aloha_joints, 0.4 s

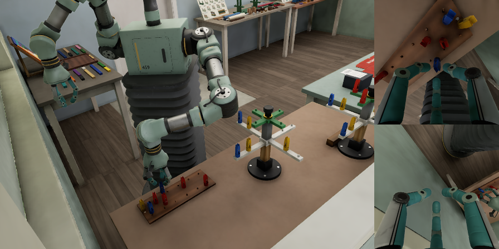R joints 151 -17 145 126 28 54 39, 369 -299 363, 0 0 -100, 37 93 0, 26, tips 0 -21 146, 18 10 146, -19 10 147. L joints 72 22 -93 92 -138 97 -15, 489 78 76, 0 0 -100, 54 -84 0, 31, tips 0 23 146, 20 -11 147, -21 -12 146. Torso joints 413. Base. Camera 1203 400 829, -81 -21 -55, -18 98 -10
[1.251, 0.389, -1.622, 1.611, -2.402, 1.700, -0.266, 0.22, 0.000, 0.023, 0.146, 0.020, -0.011, 0.147, -0.021, -0.012, 0.146, 2.642, -0.296, 2.534, 2.193, 0.492, 0.939, 0.686, 0.18, 0.000, -0.021, 0.146, 0.018, 0.010, 0.146, -0.019, 0.010, 0.147, 0.413, 0.000, 0.000, 0.000]

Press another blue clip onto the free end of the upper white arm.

[1.200, 0.375, -1.633, 1.563, -2.426, 1.648, -0.261, 0.14, 0.000, 0.015, 0.146, 0.014, -0.008, 0.147, -0.017, -0.010, 0.146, 2.641, -0.296, 2.533, 2.193, 0.491, 0.939, 0.686, 0.18, 0.000, -0.021, 0.146, 0.018, 0.010, 0.146, -0.019, 0.010, 0.147, 0.413, 0.000, 0.000, 0.000]
